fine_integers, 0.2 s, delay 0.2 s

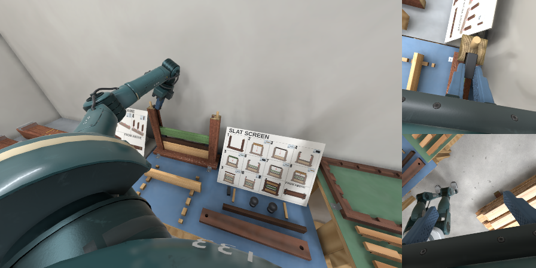R 349 -443 544, 0 0 -100, 0 -100 0, 110. L 427 649 335, -19 43 -88, 92 40 0, 15. Base. Head 42 38. Camera 94 57 648, 59 53 -61, 67 -75 0
34874,-44339,54449,-31413,5,2,11000,42686,64917,33500,-14809,-22632,-3688,1496,0,0,0,7280,6604

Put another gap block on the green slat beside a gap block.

34870,-44335,54451,-31414,5,0,11000,42695,64894,28866,-14806,-22641,-3683,0,-11,10,1,7258,6600
